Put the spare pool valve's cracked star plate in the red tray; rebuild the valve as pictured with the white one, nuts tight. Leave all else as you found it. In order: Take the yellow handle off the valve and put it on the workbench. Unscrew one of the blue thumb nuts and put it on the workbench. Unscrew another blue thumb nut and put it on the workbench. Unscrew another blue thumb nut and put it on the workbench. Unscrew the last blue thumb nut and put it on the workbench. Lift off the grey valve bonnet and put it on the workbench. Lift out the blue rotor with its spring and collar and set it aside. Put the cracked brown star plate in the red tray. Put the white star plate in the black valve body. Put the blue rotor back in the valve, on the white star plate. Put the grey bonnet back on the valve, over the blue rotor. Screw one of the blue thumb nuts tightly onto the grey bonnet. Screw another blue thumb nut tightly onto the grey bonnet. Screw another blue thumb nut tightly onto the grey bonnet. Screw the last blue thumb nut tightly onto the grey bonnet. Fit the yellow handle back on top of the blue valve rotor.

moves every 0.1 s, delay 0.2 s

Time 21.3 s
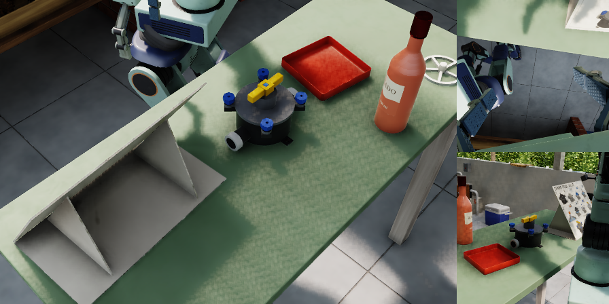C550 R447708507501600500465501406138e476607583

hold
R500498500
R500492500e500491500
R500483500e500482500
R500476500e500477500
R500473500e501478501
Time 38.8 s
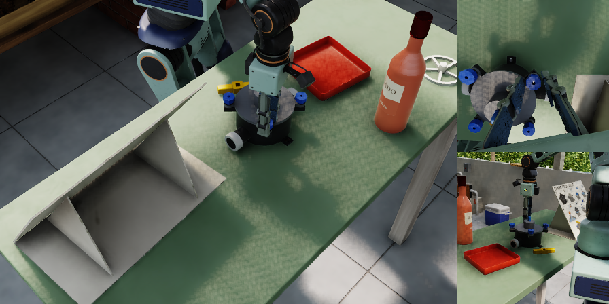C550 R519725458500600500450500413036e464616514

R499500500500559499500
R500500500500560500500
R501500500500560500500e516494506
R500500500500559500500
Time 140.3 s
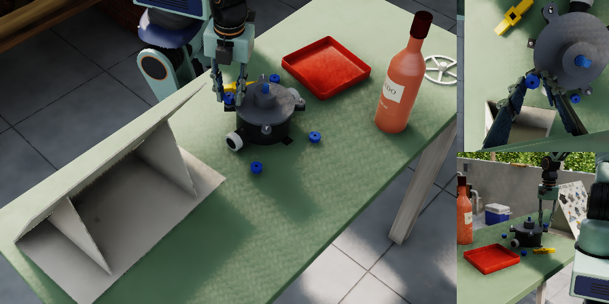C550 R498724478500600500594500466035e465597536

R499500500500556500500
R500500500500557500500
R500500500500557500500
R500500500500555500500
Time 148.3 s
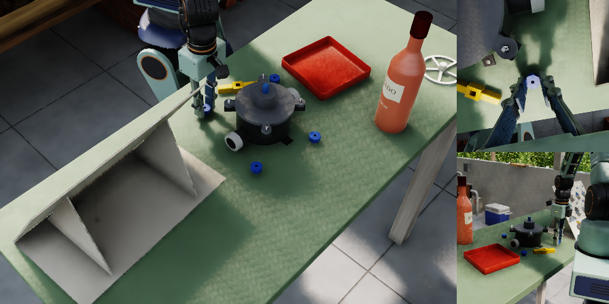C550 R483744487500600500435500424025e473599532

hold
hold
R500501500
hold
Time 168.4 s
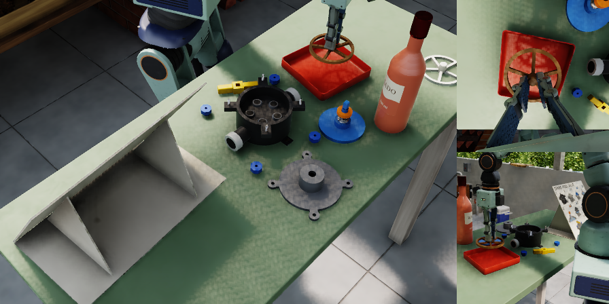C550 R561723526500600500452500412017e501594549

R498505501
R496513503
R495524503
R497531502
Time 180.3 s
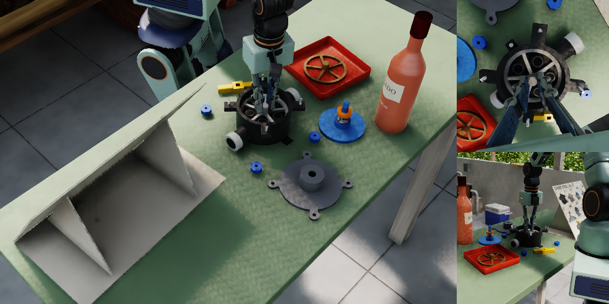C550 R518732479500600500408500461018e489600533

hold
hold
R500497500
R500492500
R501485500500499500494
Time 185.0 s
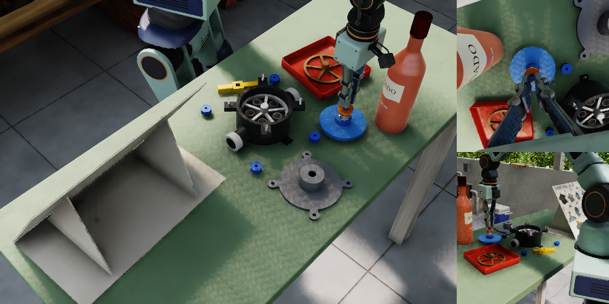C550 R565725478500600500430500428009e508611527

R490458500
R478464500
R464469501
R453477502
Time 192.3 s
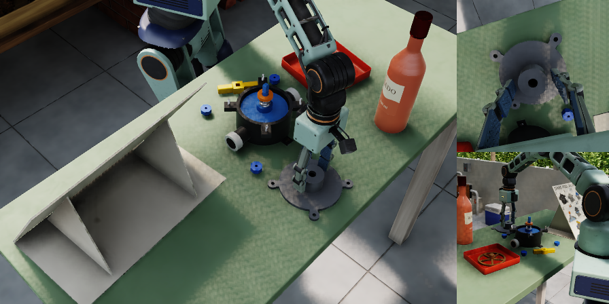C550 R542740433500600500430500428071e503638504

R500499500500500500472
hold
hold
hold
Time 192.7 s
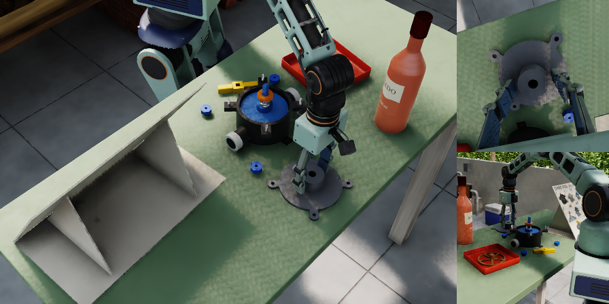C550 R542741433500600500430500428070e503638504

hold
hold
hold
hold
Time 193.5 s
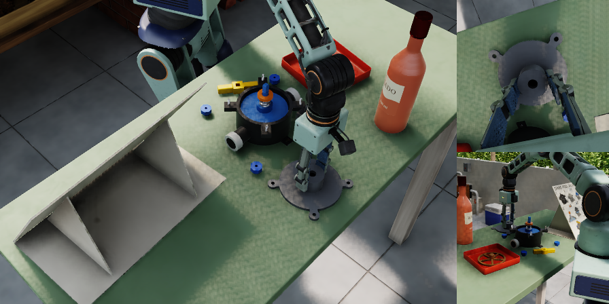C550 R542740433500600500430500428052e503637504

R494456512
R489455520
R486457528
R483462532
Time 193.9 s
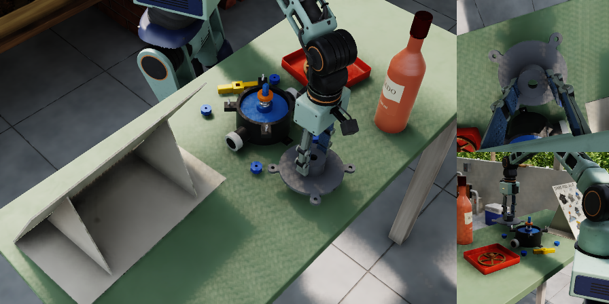C550 R541726436500600500430500428052e500628508

R481468535
R480472539
R479477542
R477481544
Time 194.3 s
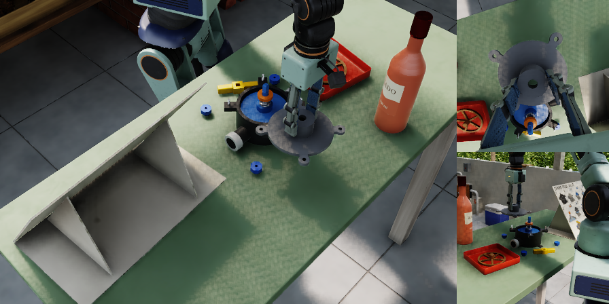C550 R534710449501600499430500428052e493610521

R477487544
R478494542501499501500
R482504535
R487512526
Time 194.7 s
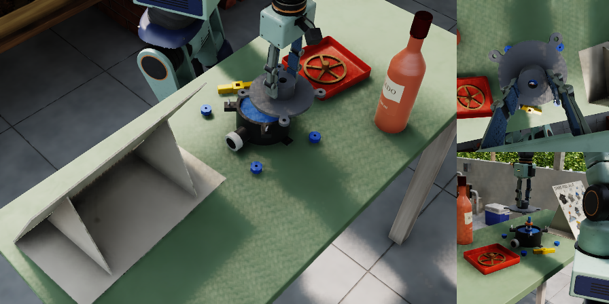C550 R524702467501600499430500428052e486596538

R493520514
R497523504501500500500
R500521501
R500514500
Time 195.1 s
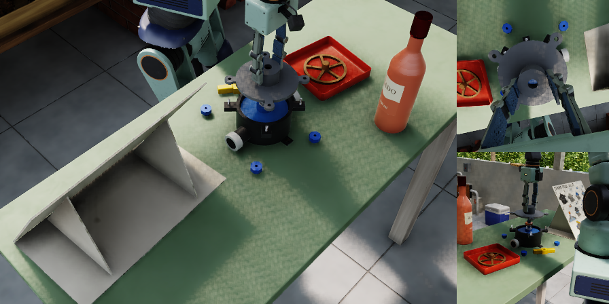C550 R518706479500600499431499428052e484592546

R500507500
hold
hold
hold
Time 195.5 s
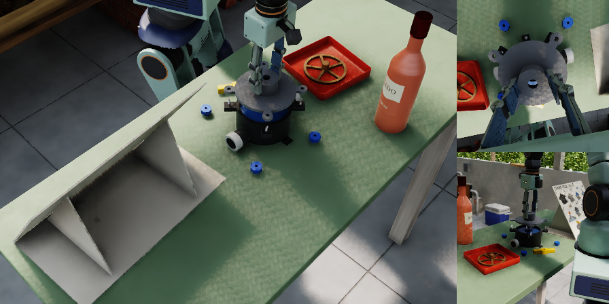C550 R518713479500600500431500428052e484593542

R500501500
R500503500
R500504500
R500504500
R500504500
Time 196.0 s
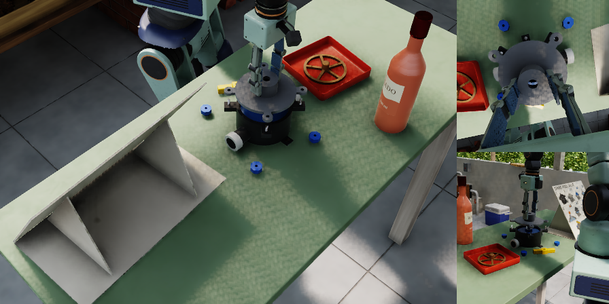C550 R518714479500600500431500428052e485593542

R500504500
R500504501
R500504500
R500503500
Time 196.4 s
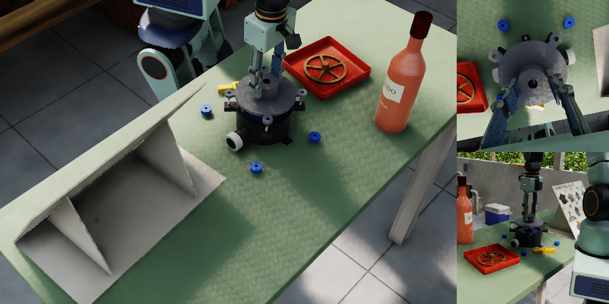C550 R518716479500600500431500428052e485594541

R500502501
R499502501
R499502500
R499503499
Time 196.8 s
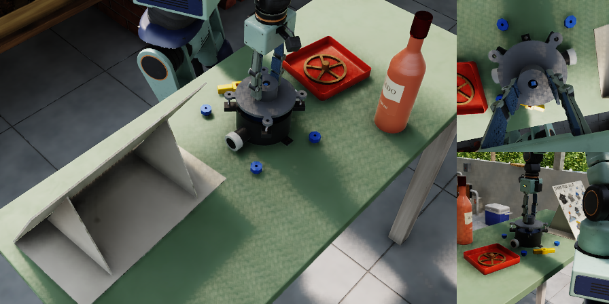C550 R518717479500600500431500428052e485594540

R499503499
R500502499
R501502500
R501502501
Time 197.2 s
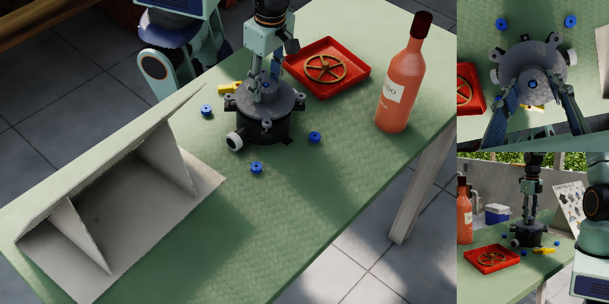C550 R518719479500600500431500428052e485595540

R500503501
R500503500
R500503500
R500503500
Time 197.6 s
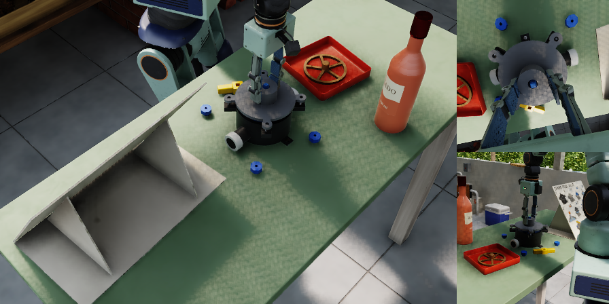C550 R518720479500600500431500428052e486595539

R500503500e496502497
R500504500e497502496
R500504500
R500504500
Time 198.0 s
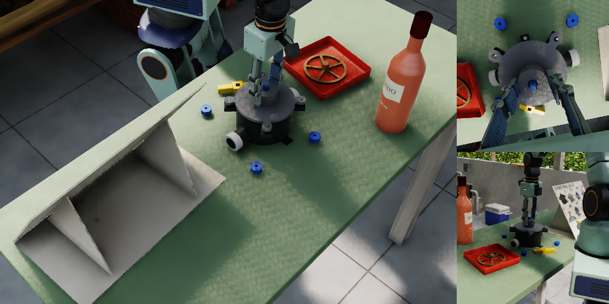C550 R518722479500600500431500428052e485596538

R500505500
R500505500
R500505500
R500506500
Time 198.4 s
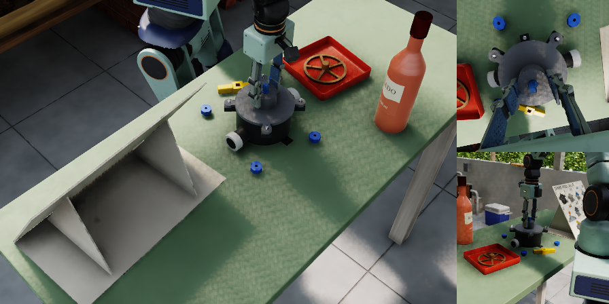C550 R518723479500600500431500428052e485597537

R500500500
hold
hold
hold
hold
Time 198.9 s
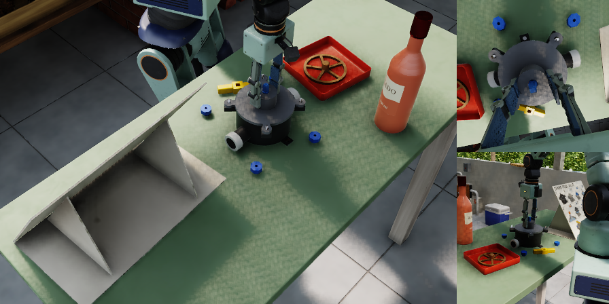C550 R518723479500600500431500428052e485597537

hold
R500500500500500500519
hold
hold
hold
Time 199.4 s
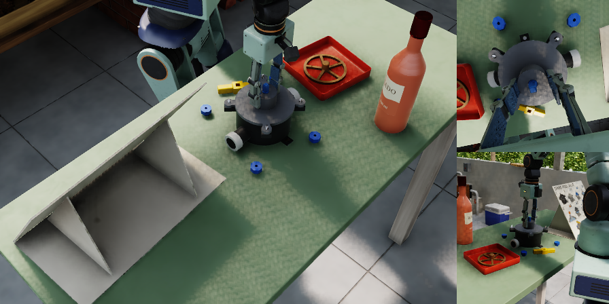C550 R518723479500600500431500428057e485597537

hold
hold
R500497500
R500492500
R500484500
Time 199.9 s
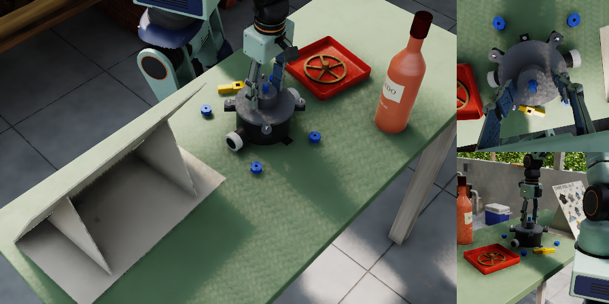C550 R518723479500600500431500428071e485597537

R500476500
R500473499500501500468
R500474498500503500500
R498480491500507500500
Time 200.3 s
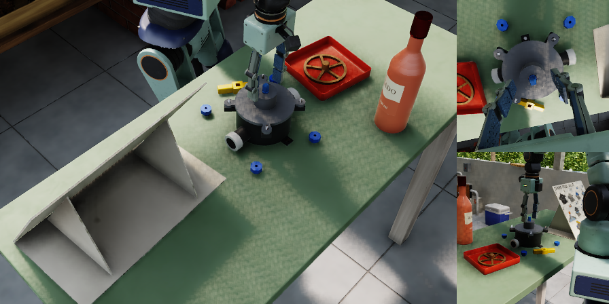C550 R518715479500600500431500428071e484594540

R496487478500513500500
R494498466501518500500
R494507457500522500500
R493515455500524500500
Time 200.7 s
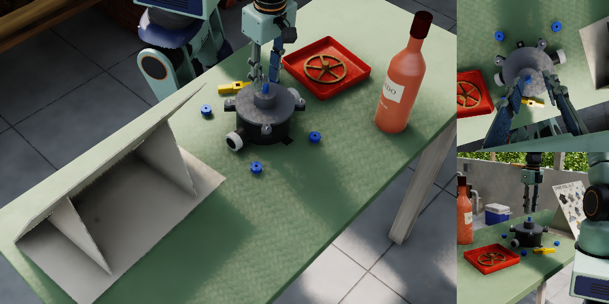C550 R517708472500600500421500439039e484593542

R493521456500525500500
R493528459499526500500
R494535464499526500500
R496537473499524500500
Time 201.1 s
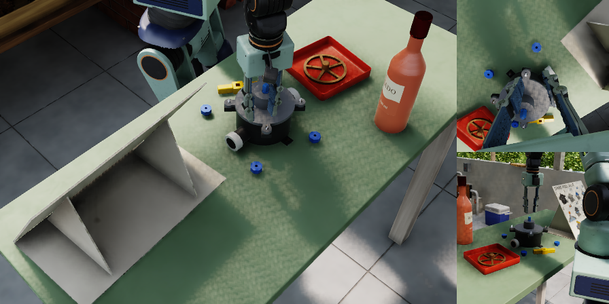C550 R514715453500600501404500471039e487603527

R497538483498521500500
R499532492498515500500e503515487
R500522498
R500511499
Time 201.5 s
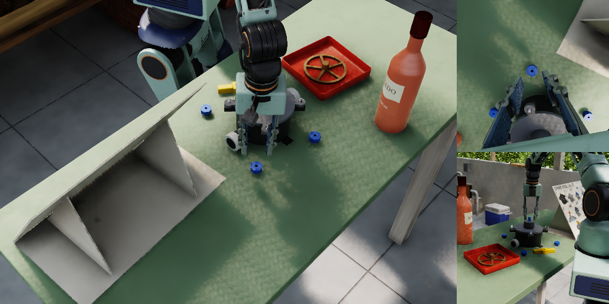C550 R513731443500600501400500504039e491615515

R500505500
hold
hold
hold
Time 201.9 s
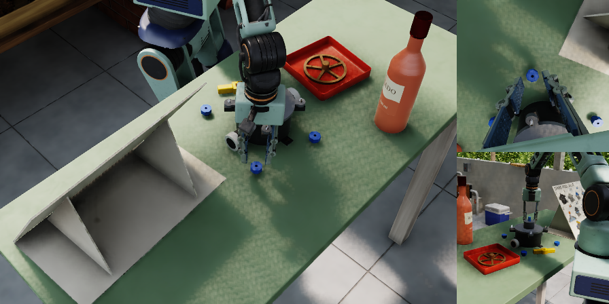C550 R513735442500600500400500507039e492618513

R500504500
R501509501500501499500
R501516501
R501521501
R500519501
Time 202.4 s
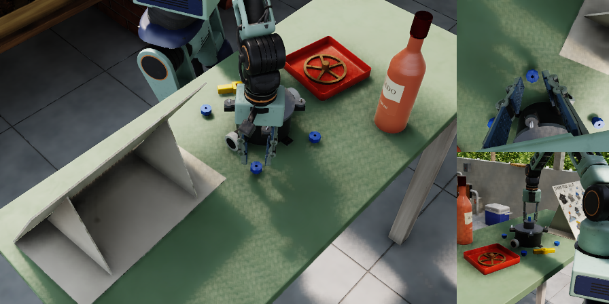C550 R513737443500600500400500508039e492619513

R500512500
R500505500
hold
hold
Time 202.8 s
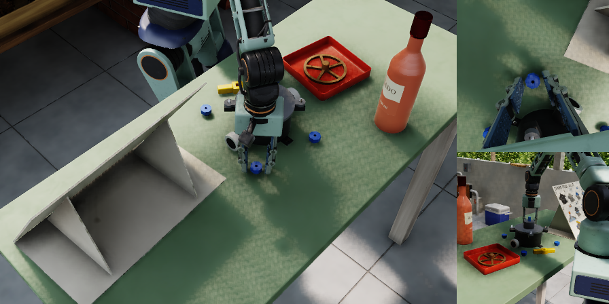C550 R513744443500600500400500508039e492622510

R500500500500500500481
hold
hold
hold
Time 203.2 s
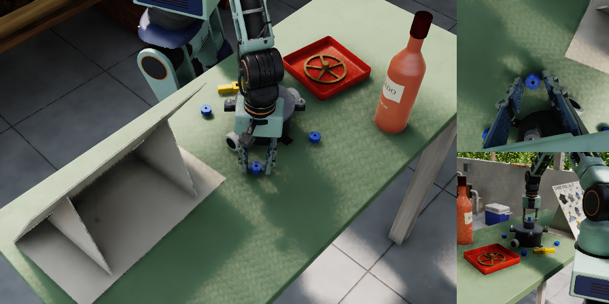C550 R513745443501600500400501508036e492622510

hold
R500500500500500500493
R500500500500500500504
hold
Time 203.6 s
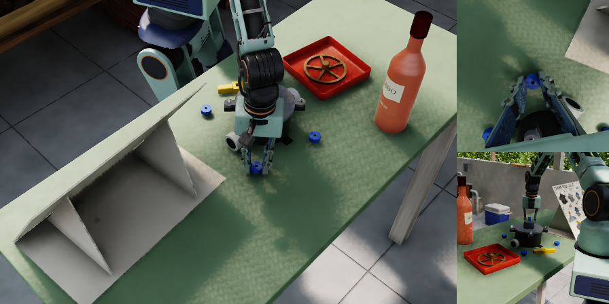C550 R513745443501600500400501508025e492622510

hold
hold
hold
R500493500
R500484500
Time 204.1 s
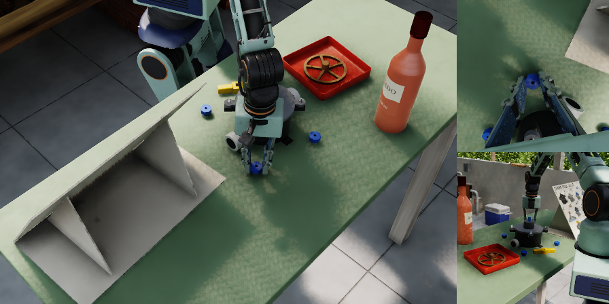C550 R513745443501600500400501508025e492622510

R500471500
R500462500500497501500
R500466500500483501500
R501475501501467500500
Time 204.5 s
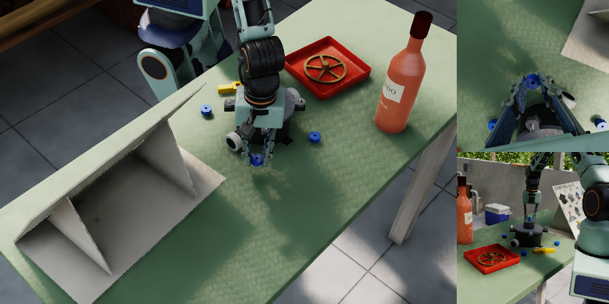C550 R513736443501600500400501507025e492619512

R500483501501457500500
R500486502500452500500
R501488503500451500500
R502489504500449501500
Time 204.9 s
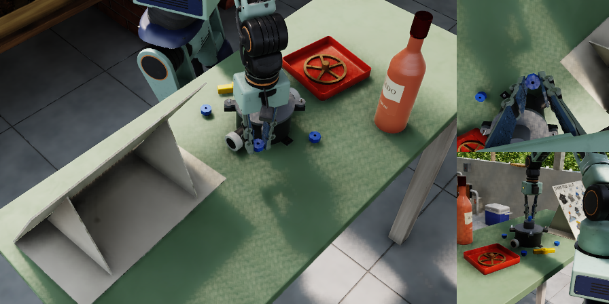C550 R513725443500600500409500458025e488614516

R502490505500450501500
R503489506500451500500e484497502
R502489507501450500500e483497502
R502490507501449500500e485497502
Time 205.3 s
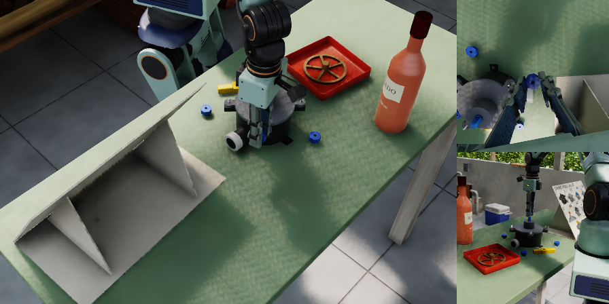C550 R514720445500600500462500408025e483612517

R504491507500450500500e487497502
R503491508500451500500e487497503
R503492509500449501500e487498503
R503493509500450501500
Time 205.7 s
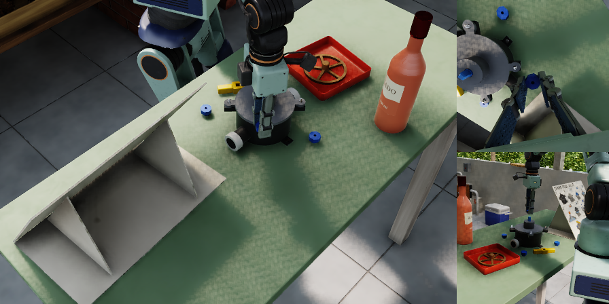C550 R515716448500600500535500406025e476610518

R504493510500451500500
R504493510500450500500
R504494510500450500500
R504496511501451500500
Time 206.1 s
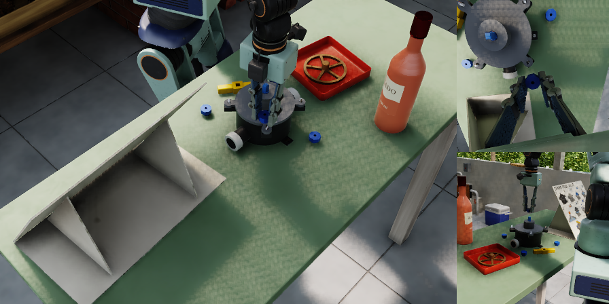C550 R517713453500600500590500456025e471609519

R504498511501454500500
R503501509500460500500
R502505505500471500500
R501507502500485500500e494506496
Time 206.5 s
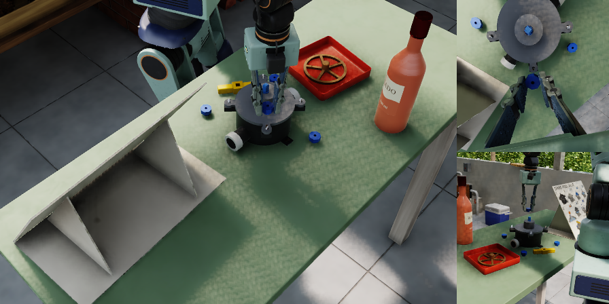C550 R518711457500600500597500525025e466609520

Re496504497
R500502500500499500500
hold
hold
